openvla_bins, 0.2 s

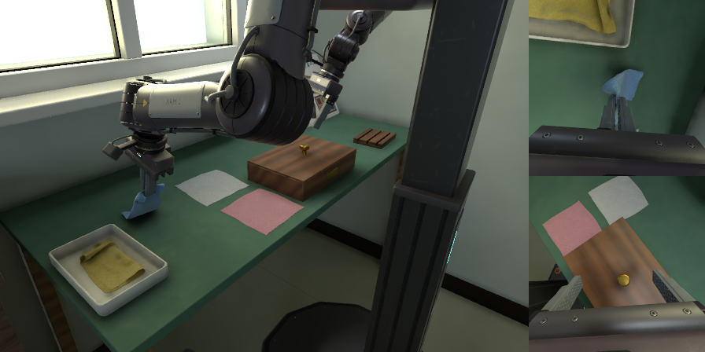R 124 -167 993, -44 86 27, -32 -43 85, 110. L -269 30 796, -23 76 60, -73 -55 41, 4. Base. Camera 482, 0 -89 -45

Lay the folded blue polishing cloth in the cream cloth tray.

128 128 128 128 128 128 255 135 139 127 128 128 128 14 128 128 128
